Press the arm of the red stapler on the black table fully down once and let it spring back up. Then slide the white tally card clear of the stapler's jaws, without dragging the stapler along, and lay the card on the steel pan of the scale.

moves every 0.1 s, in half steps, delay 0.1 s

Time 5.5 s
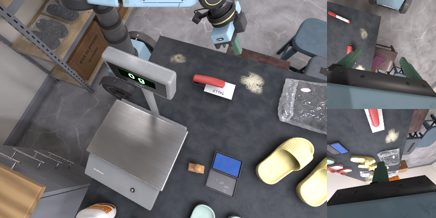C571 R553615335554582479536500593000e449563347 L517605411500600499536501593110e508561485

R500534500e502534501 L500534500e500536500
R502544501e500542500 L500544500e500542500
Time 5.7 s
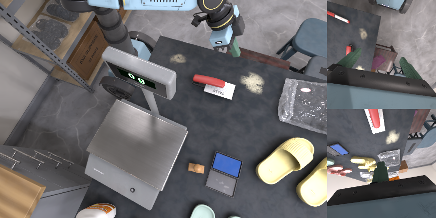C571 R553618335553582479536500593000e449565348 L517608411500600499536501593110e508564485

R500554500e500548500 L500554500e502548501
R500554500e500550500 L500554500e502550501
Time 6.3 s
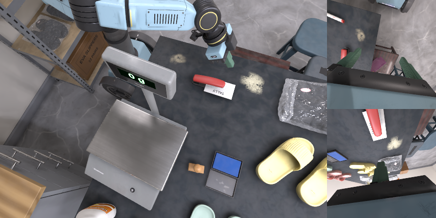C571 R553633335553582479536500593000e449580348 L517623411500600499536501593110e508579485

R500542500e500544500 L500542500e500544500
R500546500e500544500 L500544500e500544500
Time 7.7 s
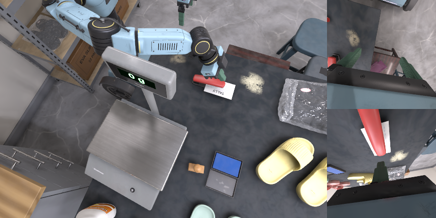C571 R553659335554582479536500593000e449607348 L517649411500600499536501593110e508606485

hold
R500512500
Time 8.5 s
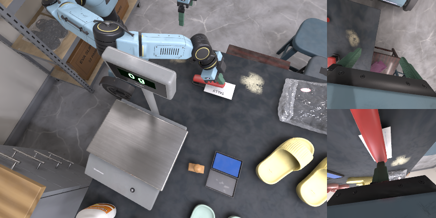C571 R554667335554582479536500593000e451611348 L517649411500600499536501593110e508606485

R497526500499500502500
R498526499
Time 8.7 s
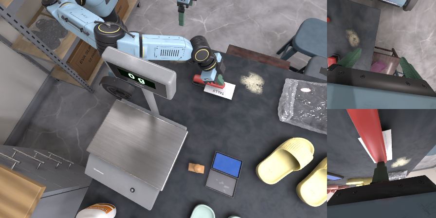C571 R554670335554582479536500593000e451612348 L517649411500600499536501593110e508606485

R498526499
R497518500
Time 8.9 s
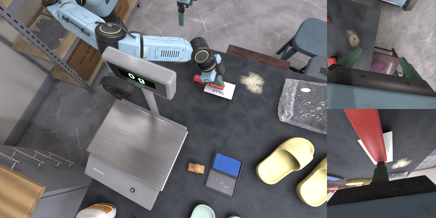C571 R555671335554581479536500593000e451613348 L517649411500600499536501593110e508606485

hold
hold
hold
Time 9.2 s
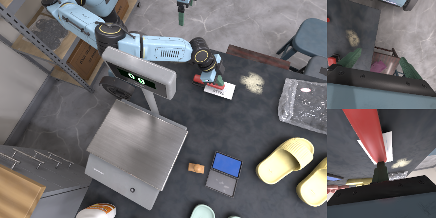C571 R555671335554581479536500593000e451614348 L517649411500600499536501593110e508606485

R496504499
R496490499
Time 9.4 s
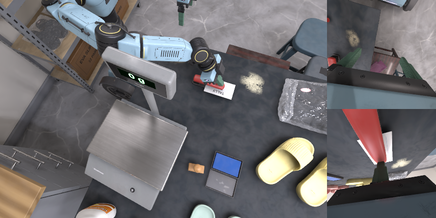C571 R555671335555581479536500593000e451614348 L517649411500600499536501593110e508606485

R498474499
R496468499502500501540
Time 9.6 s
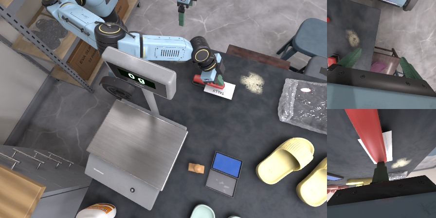C571 R554669335553582479536500593000e451613348 L517649411500600499536501593110e508606485

R485474505500500500540
R471482512500500500540
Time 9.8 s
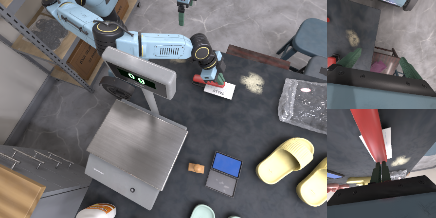C571 R554666335553582479536500593012e451611348 L517649411500600499536501593110e508606485

R463490515500500500540
R463494515500500500540
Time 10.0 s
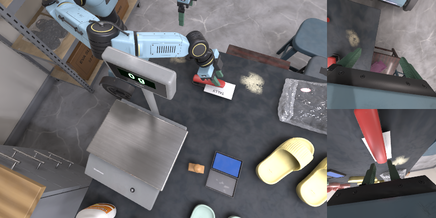C571 R550664337553582479536500593041e448609346 L517649411500600499536501593110e508606485

R470498513500500500540
R479500508502500501540
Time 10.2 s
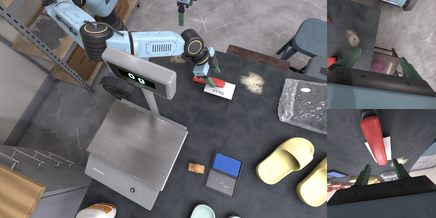C571 R546664339553582479537500593069e444606343 L517649411500600499536501593110e508606485

R489500504
hold
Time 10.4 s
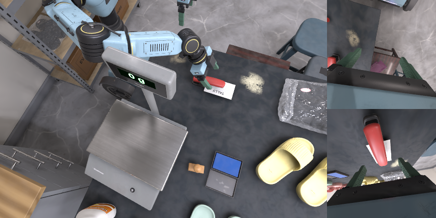C571 R544664339553582479537500593098e442605341 L517649411500600499536501593110e508606485

hold
hold
R500512500
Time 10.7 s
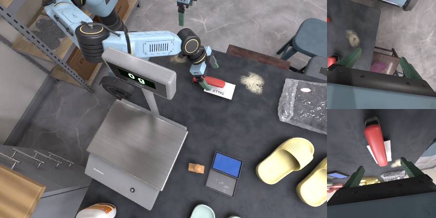C571 R544664339553582479536500593102e442605341 L517649411500600499536501593110e508606485

R500528500e503504503
R500548500
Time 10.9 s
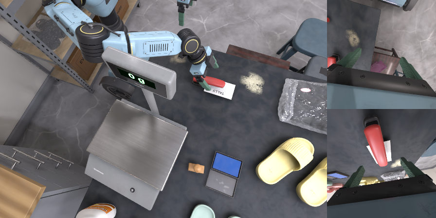C571 R544665339553582479536500593102e442606341 L517649411500600499536501593110e508606485

R500560500
R498556499
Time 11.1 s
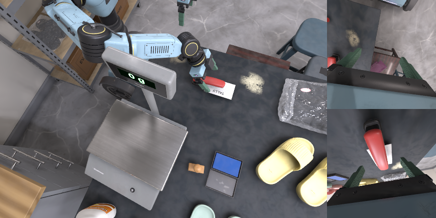C571 R544670339553582479536500593102e443607342 L517649411500600499536501593110e508606485

R498542499
R499528502
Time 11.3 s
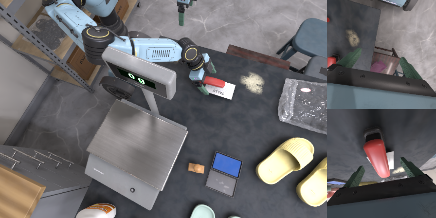C571 R544676339553582479537500593102e444610342 L517649411500600499536501593110e508606485

R499522502
hold
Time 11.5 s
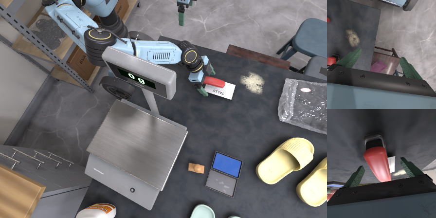C571 R544679339553582479536500593102e444611342 L517649411500600499536501593110e508606485

hold
hold
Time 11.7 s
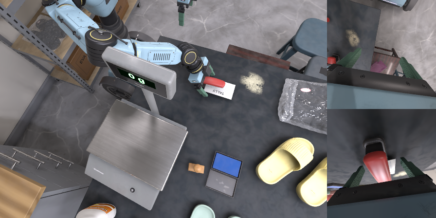C571 R544681339553582479536500593102e444612342 L517649411500600499536501593110e508606485

R500500500500500500471
hold
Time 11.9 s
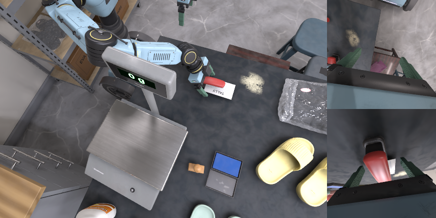C571 R544681339553582479536500593102e444612342 L517649411500600499536501593110e508606485

hold
hold
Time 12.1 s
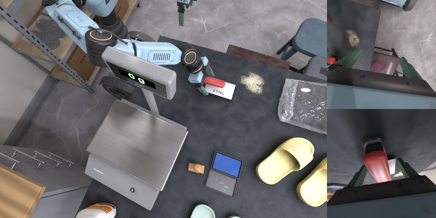C571 R544681339553582479536500593080e444612342 L517649411500600499536501593110e508606485

hold
hold
R500500500500500500496
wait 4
R510500495498500499500
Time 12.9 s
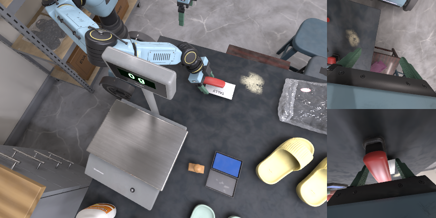C571 R544681339553582479536500593075e444612342 L517649411500600499536501593110e508606485

R522498490
R539496486498500496500
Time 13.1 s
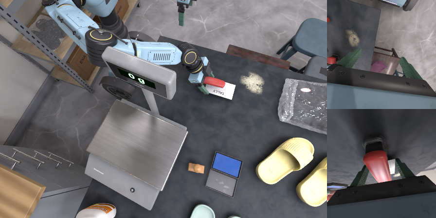C571 R545681339553582479536500593075e445612342 L517649411500600499536501593110e508606485

R551494481498500493500
R558494476498500493500
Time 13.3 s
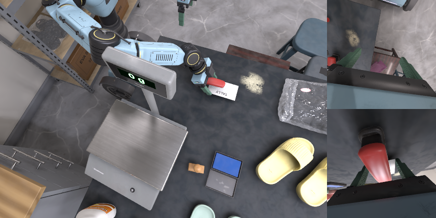C571 R548680338554581479536500593075e447614344 L517649411500600499536501593110e508606485

R558494476497500495500
R555494479497500495500
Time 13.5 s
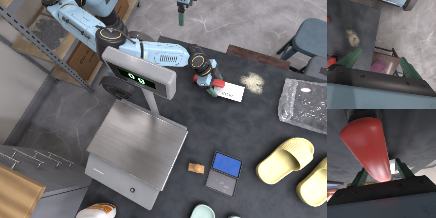C571 R555680335556580478536500593075e451617348 L517649411500600499536500593110e508606485

R550492480497500495500
R533482486497500495500
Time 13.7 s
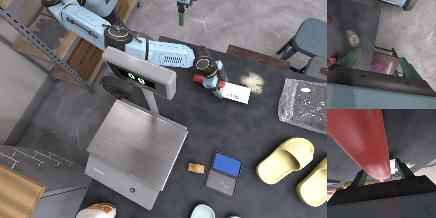C571 R559679333557579478536500593075e456622353 L517649411500600499536500593110e508606485

R517470493497500495500
R508466497
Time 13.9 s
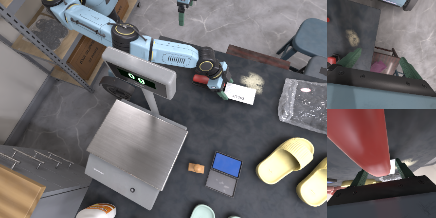C571 R564678331559578477536500593075e459624358 L517649411500600499536501593110e508606485

R504474498500500497500
R503486500
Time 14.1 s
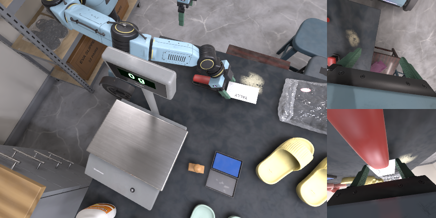C571 R565674331560576476536500593075e459623359 L517649411500600499536501593110e508606485

hold
hold
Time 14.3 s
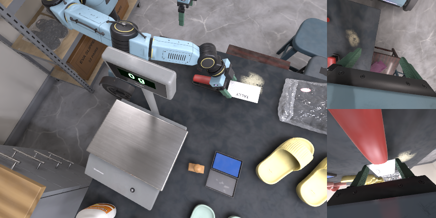C571 R565672331561576476536500593075e459622358 L517649411500600499536501593110e508606485

hold
R496484502
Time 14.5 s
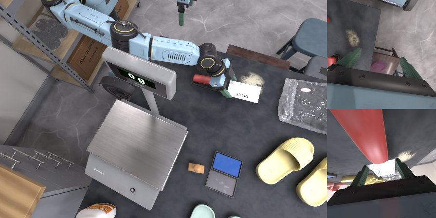C571 R565672331561576476536500593075e459622358 L517649411500600499536501593110e508606485

R489464504
R469446508502502504500
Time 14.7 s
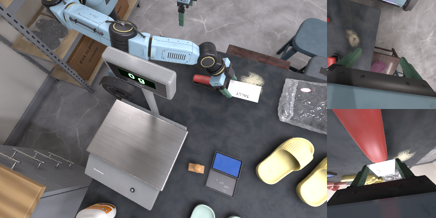C571 R565670331561576476536500593075e459621358 L517649411500600499536501593110e508606485

R446442516502502507500
R421446524505502510500
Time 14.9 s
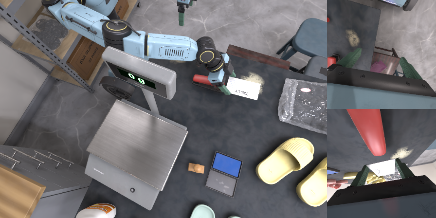C571 R561664332559577476537500593075e456616354 L517649411500600499536501593110e508606485

R403458526506502511500e422430440
R394468524505502512500
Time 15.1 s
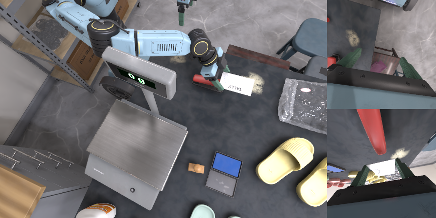C571 R552658335557579477538500593075e448608347 L517649411500600499536501593110e508606485

R391474522505502512500
R389476517506502511500
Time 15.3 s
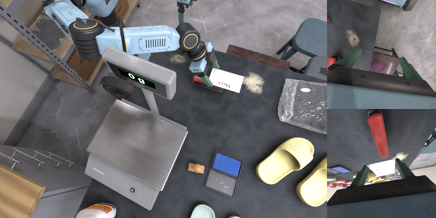C571 R540655337553582478538500592075e440601341 L517649411500600499536501593110e508606485

R388478513506500511500
R387480511505500510500
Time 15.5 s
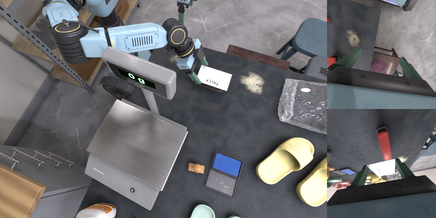C571 R528652339550584479539500592075e430597336 L517649411500600499536501593110e508606485

R387482511505502507500e405488465
R386482509505502507500e404494470
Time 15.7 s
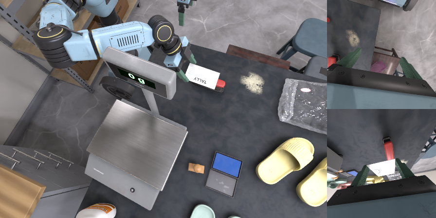C571 R519651340549585480539500592075e421596331 L517649411500600499536501593110e508606485

R386484509505502507500e406506474
R387488508505502507500e406518477
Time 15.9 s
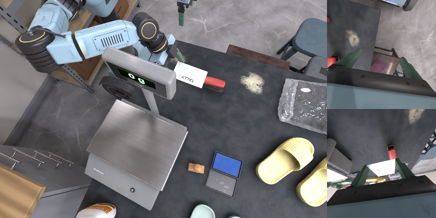C571 R504648341547586481540499592075e410595328 L517649411500600499536501593110e508606485

R386488506503504505500e404528480
R387488505503504505500e407538485
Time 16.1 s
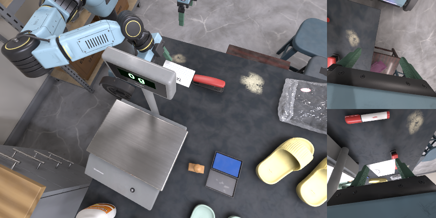C571 R492647342545588482540498591075e400597325 L517649411500600499536501593110e508606485

R387490502503504505500e404554488
R387494492502506504500e402566494
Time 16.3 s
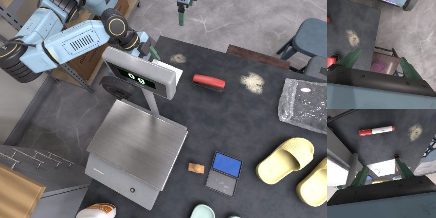C571 R479646343543588482542498591075e389601324 L517649411500600499536501593110e508606485

R389494478500508503500
R395496462500510503500
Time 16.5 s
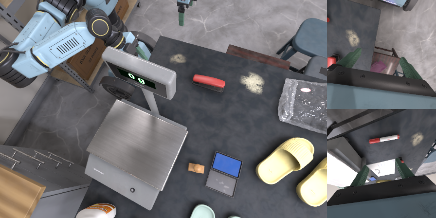C571 R467645341543589481544498590075e379608323 L517649411500600499536501593110e508606485

R403500444500510503500
R418502423499512502500
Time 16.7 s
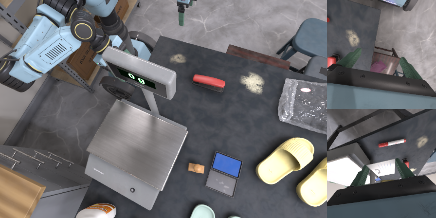C571 R456645337542589480547498588075e369618324 L517649411500600499536501593110e508606485

R434504408494514500500
R454504394493514499500
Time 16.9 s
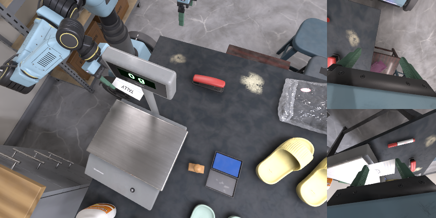C571 R448645328541588478551498586075e362629326 L517649411500600499536501593110e508606485

R477504387494514498500
R501506384495512496500
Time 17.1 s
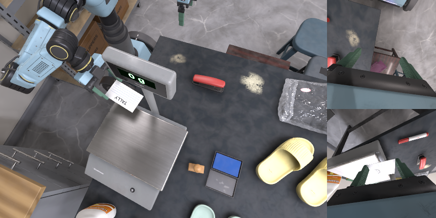C571 R444645317541588474555499584075e357634329 L517649411500600499536501593110e508606485

R518508385494510495500
R530516393492508493500
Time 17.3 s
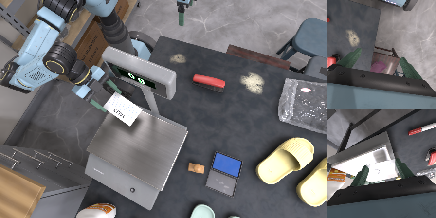C571 R444646308541587472558499582075e356634329 L517649411500600499536501593110e508606485

R532526409494506495500
R525532437495504496500
